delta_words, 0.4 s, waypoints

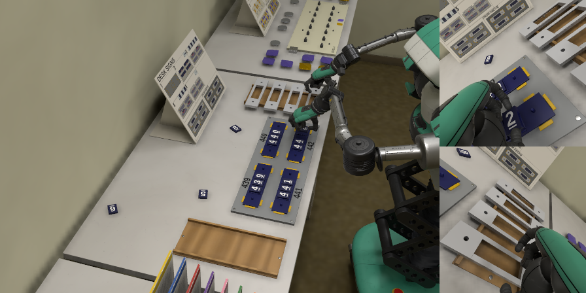R 410 1187 1871, 1 100 0, -94 1 33, 37, tips 15 11 113, 15 82 114, 6 44 74, -10 40 66, -21 39 60. L 321 1198 1634, 10 99 8, 94 -7 -35, 21, tips 17 -22 107, 17 -70 108, 7 -45 63, -10 -43 56, -22 -42 51. Base. Camera 2023, 0 62 79, 100 0 0

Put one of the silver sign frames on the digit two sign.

R right 0 close 1t500500500i500500500m500500500r500500499l500500500 L right 0 close 15t500492498i501509496m500501500r500500500l501500500 B491478524
